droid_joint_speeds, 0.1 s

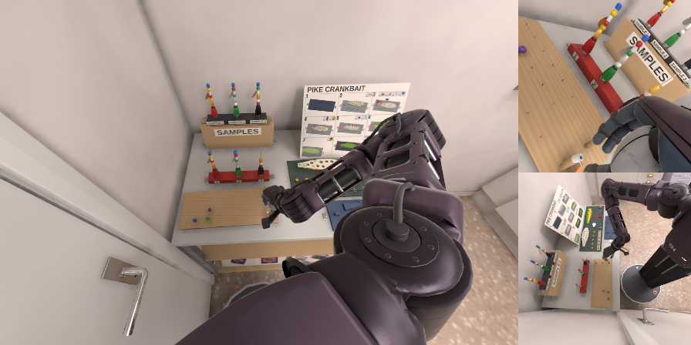R joints 66 71 -121 138 0 -71 107, 324 -230 91, 0 0 -100, 99 -16 0, 20, tips 13 23 105, 20 55 106, 5 55 106, -9 34 55, -18 33 50. Torso joints 807. Base. Head -34 54. Camera 111 -44 668, 49 -33 -81, -56 -83 0

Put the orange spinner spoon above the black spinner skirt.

[-0.01, -0.04, 0.01, -0.02, 0.01, -0.01, 0.01, 0.75, 0.000, 0.000, 0.000, 0.000, 0.000, 0.000, 0.000, 0.000, 0.000, 0.000, 0.000, 0.000, 0.000, 0.000, 0.000, 0.000, 0.000, 0.000, 0.00, 0.00, 0.00]
